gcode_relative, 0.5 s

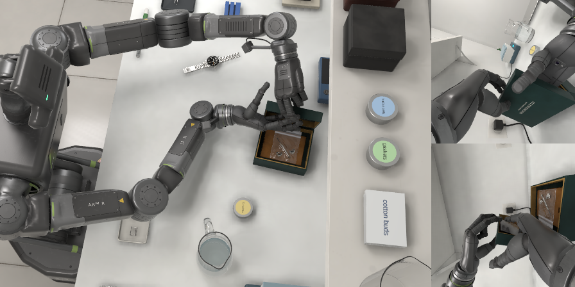R 686 182 918, 64 48 60, 75 -55 -36, 96, tips 15 -6 124, 22 115 120, 4 131 118, -17 145 97, -28 101 104. L 729 159 923, 50 -32 -81, 17 95 -27, 25, tips 15 -30 123, 24 -70 126, 7 -70 124, -10 -43 56, -22 -42 51. Camera 566 -466 2124, -3 39 -92, 99 10 1

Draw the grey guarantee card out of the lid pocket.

T1 G91 G1 X-1.1 Y-5.8 Z-1.8 A4.5 B-1.8 C1.6 S95.9
T2 G91 G1 X0.0 Y0.1 Z0.0 A0.0 B0.0 C0.0 S9.8
